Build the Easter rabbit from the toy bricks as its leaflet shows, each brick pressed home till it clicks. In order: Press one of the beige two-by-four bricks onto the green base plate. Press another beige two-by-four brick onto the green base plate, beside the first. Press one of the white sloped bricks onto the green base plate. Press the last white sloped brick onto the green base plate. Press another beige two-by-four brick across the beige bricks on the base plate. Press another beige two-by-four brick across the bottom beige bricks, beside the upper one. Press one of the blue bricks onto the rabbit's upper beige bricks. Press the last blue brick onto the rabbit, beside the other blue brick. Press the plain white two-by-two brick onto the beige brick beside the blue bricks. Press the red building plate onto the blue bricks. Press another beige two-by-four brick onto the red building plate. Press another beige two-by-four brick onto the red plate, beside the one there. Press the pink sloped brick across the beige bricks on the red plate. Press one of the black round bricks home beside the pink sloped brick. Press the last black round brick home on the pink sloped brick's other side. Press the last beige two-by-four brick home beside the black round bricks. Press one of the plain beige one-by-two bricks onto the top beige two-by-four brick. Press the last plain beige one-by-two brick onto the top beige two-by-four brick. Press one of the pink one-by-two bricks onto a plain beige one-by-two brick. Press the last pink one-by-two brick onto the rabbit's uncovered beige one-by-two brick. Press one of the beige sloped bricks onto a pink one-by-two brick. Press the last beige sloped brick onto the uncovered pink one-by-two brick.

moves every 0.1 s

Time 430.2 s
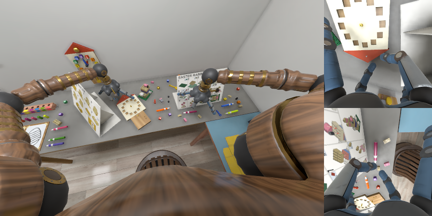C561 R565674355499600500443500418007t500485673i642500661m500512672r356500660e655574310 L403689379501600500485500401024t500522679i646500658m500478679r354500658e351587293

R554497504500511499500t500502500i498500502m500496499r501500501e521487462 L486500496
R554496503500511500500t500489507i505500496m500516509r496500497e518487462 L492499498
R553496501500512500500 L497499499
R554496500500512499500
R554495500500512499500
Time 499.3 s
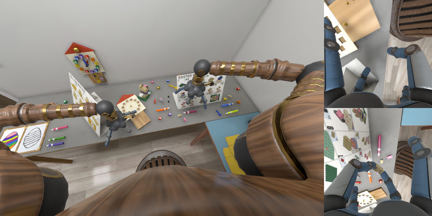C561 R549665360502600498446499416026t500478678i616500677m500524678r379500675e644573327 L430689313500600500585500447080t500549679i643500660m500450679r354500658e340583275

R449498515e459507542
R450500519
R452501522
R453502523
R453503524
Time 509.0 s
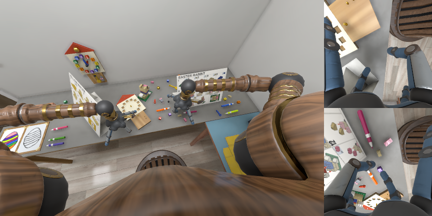C561 R534687350497600504420500440028t500476679i646500657m500523679r355500659e636592330 L430689313500600500585500447080t500549679i643500660m500450679r354500658e339583275

R528520478500505500500
R525518480500504500500
R520516484
R516515488
R509515492
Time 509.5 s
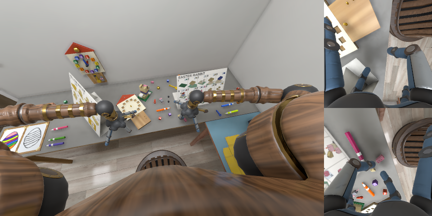C561 R548698340497600504417500444028t500476679i646500657m500523679r354500658e646595317 L430689313500600500585500447080t500549679i643500660m500450679r354500658e339583275

R504514496
R501508499
hold
hold
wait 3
R499500499
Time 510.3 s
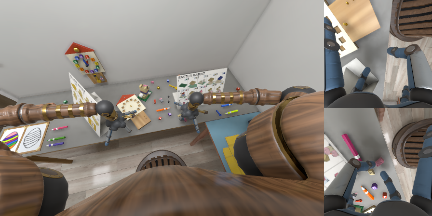C561 R548701340497600504417500444028t500476679i646500657m500523679r354500658e646597315 L430689313500600500585500447080t500549679i643500660m500450679r354500658e340583275

R498500499
hold
hold
hold
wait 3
R503504497
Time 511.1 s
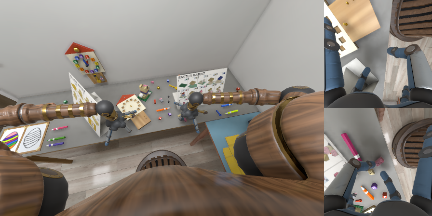C561 R548702340497600504417500444028t500476679i646500657m500523679r354500658e646597316 L430689313500600500585500447080t500549679i643500660m500450679r354500658e340583275

R505510495501499500500
R504514496501498500500
R502515498500498500500
R501513499
R500509499
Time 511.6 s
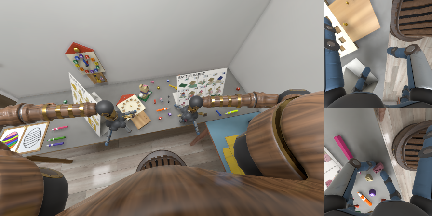C561 R549709339497600504418500442028t500476679i646500657m500523679r354500658e646600314 L430689313500600500585500447080t500549679i643500660m500450679r354500658e340583275

R499504499
hold
hold
Rt500503500m500498500
Rt500505500m500495500
Rt500505500
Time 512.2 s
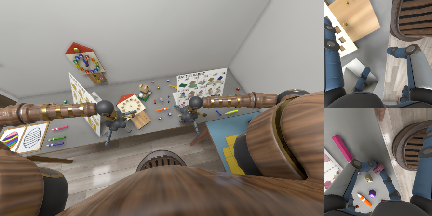C561 R549710339497600505418500442022t500480679i646500657m500521679r354500658e646601314 L430689313500600500585500447080t500549679i643500660m500450679r354500658e340583275

R500500499t500505500m500495500
Rt500505500m500495500
Rt500505500m500495500
Rt500505500m500494500
Rt500502498i499500501m500496497r501500501
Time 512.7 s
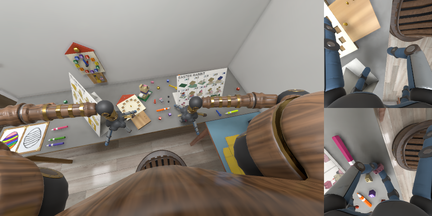C561 R549710339497600505418500442012t500485680i646500657m500516680r354500658e646601314 L430689313500600500585500447080t500549679i643500660m500450679r354500658e340583275

Rt500505496i497500503m500492494r505500504
Rt500508494i492500506m500487491r508500506
Ri491500508m500489493r508500506
Ri492500506m500489495r508500506
Ri492500506r508500506
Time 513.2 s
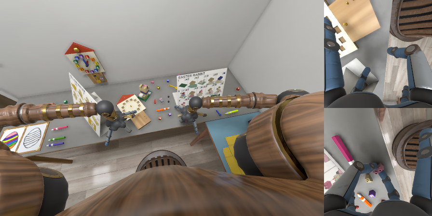C561 R549710339497600505418500442011t500485678i637500665m500515678r363500665e646601314 L430689313500600500585500447080t500549679i643500660m500450679r354500658e340583275

Rt500507496i492500506r508500505
Ri492500505m500489494r508500505
Ri493500504r508500505
Rr508500505
Ri494500503r509500505
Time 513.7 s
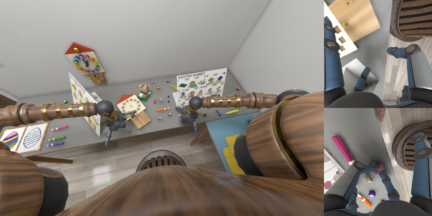C561 R549710339497600505418500442011t500485678i625500673m500515679r377500673e646601314 L430689313500600500585500447080t500549679i643500660m500450679r354500658e340583275

Ri494500503r509500504
Ri494500503
Ri495500502
hold
Ri496500501
R500498499
